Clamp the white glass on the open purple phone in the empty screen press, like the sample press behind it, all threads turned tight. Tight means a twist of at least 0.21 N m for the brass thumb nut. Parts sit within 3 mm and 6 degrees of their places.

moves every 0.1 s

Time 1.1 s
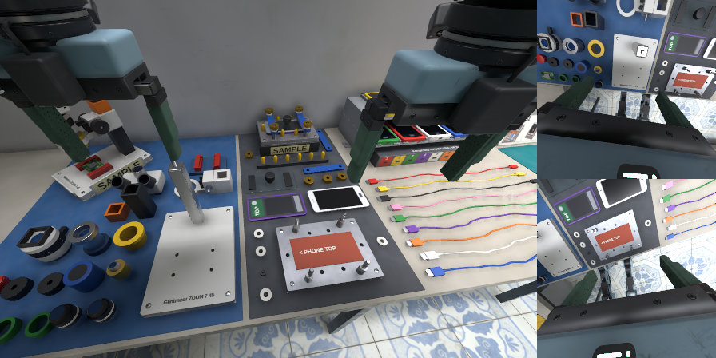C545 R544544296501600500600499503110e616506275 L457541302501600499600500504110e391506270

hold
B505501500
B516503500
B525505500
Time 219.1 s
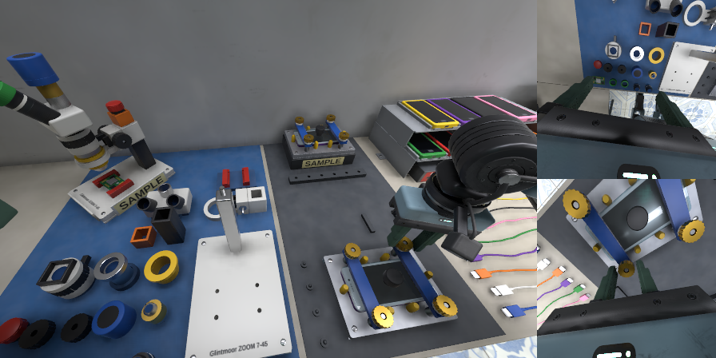C545 R568591297500600500402500521034e636537263 L426539276500600500600500504110e366517242

hold
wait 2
R500494500
R500487500501500500526
R499478500
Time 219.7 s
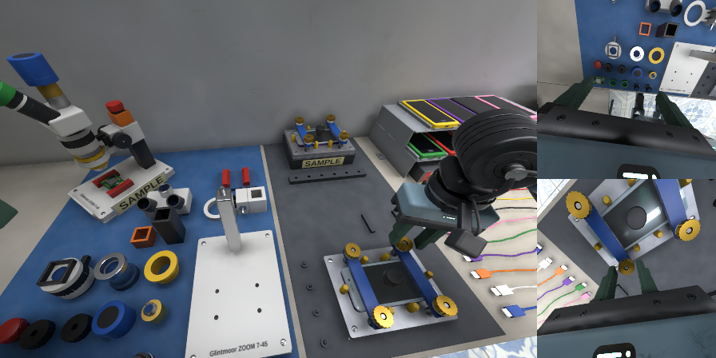C545 R568588297500600500402500522040e636536262 L426539276500600500600500504110e366517242

R500469499
R500463499
R500461500e497483501
R500462500e496481501
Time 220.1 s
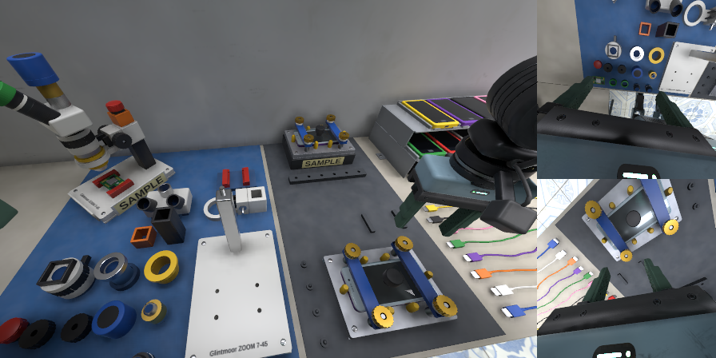C545 R568573297500600501402500522060e636530263 L426539276500600500600500504110e366517242

R499465500
R500475500
R500485500
R500493500
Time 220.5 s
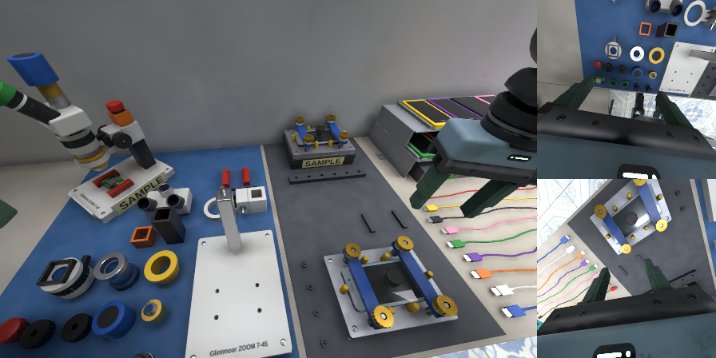C545 R568561297500600500402500522060e634525263 L426539276500600500600500504110e366517242

hold
hold
hold
hold
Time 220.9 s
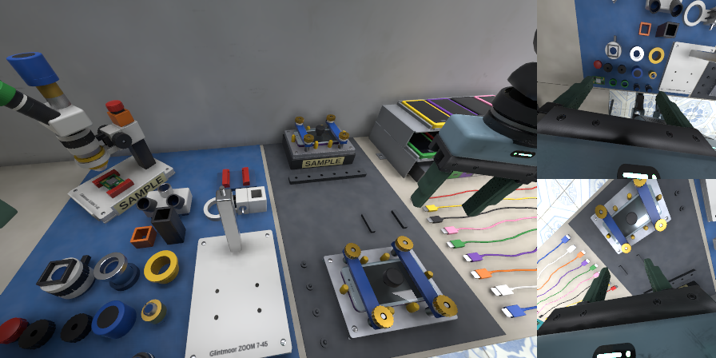C545 R568560297501600500402500522060e634525263 L426539276500600500600500504110e366517242

hold
hold
hold
hold
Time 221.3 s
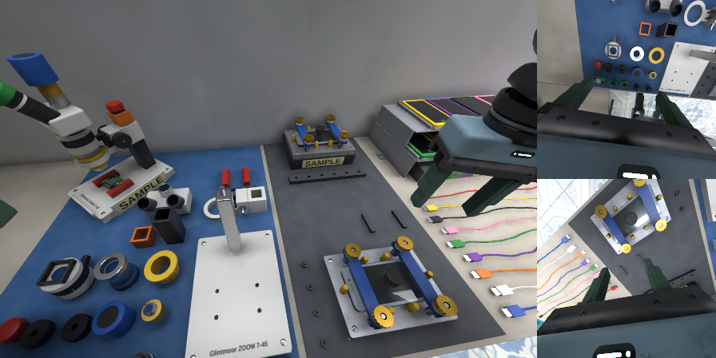C545 R568560297501600500402500522060e634525263 L426539276500600500600500504110e366517242

done
